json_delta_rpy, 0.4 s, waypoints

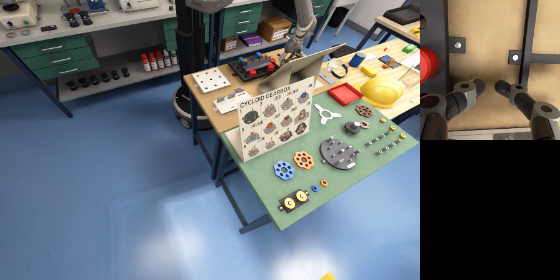R 635 152 862, -12 17 -98, 46 88 10, 12, tips 0 -19 176, 30 125 157, 0 17 178, -30 125 157. Base. Camera 852 -1098 1588, -29 45 -84, 81 59 4

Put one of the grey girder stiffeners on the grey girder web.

{"arm": {"position": {"x": 0.4, "y": -1.6, "z": 5.6}, "rotation": {"roll": -4.2, "pitch": -9.3, "yaw": 4.5}, "thumb": {"thumb_x": 0.0, "thumb_y": 0.6, "thumb_z": 0.1}, "index": {"index_x": 0.0, "index_y": 0.4, "index_z": -0.3}, "middle": {"middle_x": 0.0, "middle_y": 0.8, "middle_z": 0.1}, "ring": {"ring_x": 0.0, "ring_y": 0.1, "ring_z": -0.1}}}
